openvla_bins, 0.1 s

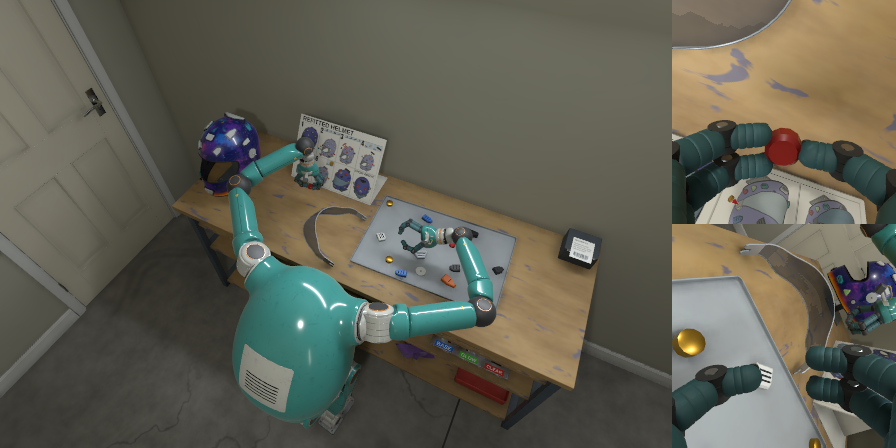R 248 49 1589, -87 2 49, -21 -92 -34, 28, tips 0 -23 129, 12 22 131, -12 22 131. L -111 -160 1797, 5 62 79, -99 -9 13, 16, tips 0 18 129, 12 -16 131, -12 -15 130. Base. Camera 2211, -5 -62 -79

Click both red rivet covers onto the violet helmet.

140 128 133 135 140 108 61 128 128 128 128 128 128 128 128 128 128 128 128 128 128 128 3 128 128 128 128 128 128 128 128 128 128 128 128
